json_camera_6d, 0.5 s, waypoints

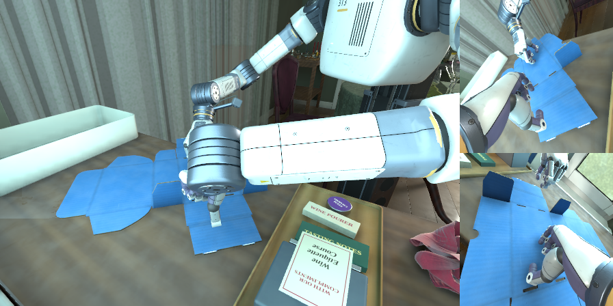R -65 41 707, 11 89 43, -26 45 -85, 31, tips 15 15 107, 16 78 108, 6 44 74, -10 40 66, -22 39 60. L -38 112 477, -5 83 56, 26 55 -80, 30, tips 15 -16 107, 16 -78 107, 6 -44 74, -10 -40 66, -22 -39 60. Camera 1099, 2 -88 -47
{"right": {"position": [-0.065, 0.041, 0.707], "rotation": [0.958, 0.017, -0.286, -0.263, 0.449, -0.854], "gripper": 0.031, "thumb": [0.015, 0.015, 0.107], "index": [0.016, 0.078, 0.108], "middle": [0.006, 0.044, 0.074], "ring": [-0.010, 0.040, 0.066], "little": [-0.022, 0.039, 0.060]}, "left": {"position": [-0.038, 0.112, 0.477], "rotation": [0.964, -0.107, 0.243, 0.261, 0.547, -0.795], "gripper": 0.030, "thumb": [0.015, -0.016, 0.107], "index": [0.016, -0.078, 0.107], "middle": [0.006, -0.044, 0.074], "ring": [-0.010, -0.040, 0.066], "little": [-0.022, -0.039, 0.060]}}

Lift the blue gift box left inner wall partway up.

{"right": {"position": [-0.065, 0.052, 0.714], "rotation": [0.958, 0.011, -0.286, -0.261, 0.445, -0.857], "gripper": 0.032, "thumb": [0.013, 0.014, 0.109], "index": [0.016, 0.078, 0.108], "middle": [0.006, 0.044, 0.074], "ring": [-0.010, 0.041, 0.066], "little": [-0.021, 0.039, 0.060]}, "left": {"position": [-0.008, 0.153, 0.450], "rotation": [0.964, -0.111, 0.240, 0.261, 0.546, -0.796], "gripper": 0.031, "thumb": [0.016, -0.016, 0.107], "index": [0.016, -0.078, 0.107], "middle": [0.006, -0.044, 0.074], "ring": [-0.010, -0.040, 0.066], "little": [-0.021, -0.039, 0.060]}}
